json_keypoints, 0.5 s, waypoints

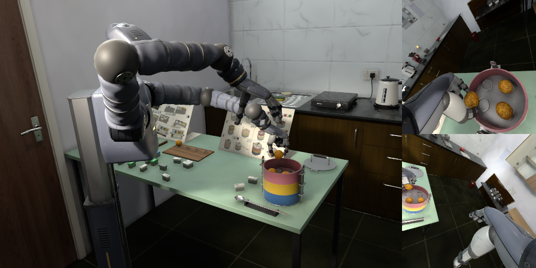R 463 -270 464, 0 0 -100, 100 0 0, 96, tips 15 -12 123, 21 106 124, 4 106 125, -13 107 122, -28 104 102. L 639 84 189, 0 0 -100, -100 2 0, 22, tips 15 -21 124, 14 -72 125, 7 -43 69, -10 -41 61, -21 -40 55. Base. Camera 246 -1203 764, 5 94 -33, 100 -7 -7
{"right": {"points": [463.0, -270.2, 583.8, 405.0, -270.2, 463.8, 521.0, -270.2, 463.7], "thumb": [15.0, -12.0, 123.1], "index": [21.1, 105.7, 124.2], "middle": [4.0, 106.3, 125.3], "ring": [-12.5, 106.7, 121.6], "little": [-28.1, 104.4, 102.2]}, "left": {"points": [638.9, 84.1, 309.4, 618.4, 84.3, 189.4, 659.9, 83.7, 189.4], "thumb": [14.9, -21.0, 124.2], "index": [14.4, -71.9, 125.1], "middle": [6.6, -43.4, 68.9], "ring": [-9.8, -41.3, 60.8], "little": [-21.4, -40.4, 55.1]}, "base": [0.0, 0.0, 0.000]}

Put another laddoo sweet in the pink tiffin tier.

{"right": {"points": [462.8, -270.0, 584.0, 404.8, -270.0, 463.9, 520.8, -270.0, 464.0]}, "left": {"points": [636.4, 81.8, 264.9, 623.3, 82.0, 144.8, 650.0, 81.5, 144.9], "thumb": [15.1, -25.7, 123.5], "index": [15.0, -68.1, 124.6], "middle": [6.6, -43.4, 69.4], "ring": [-9.9, -41.0, 61.3], "little": [-20.8, -39.9, 55.5]}}
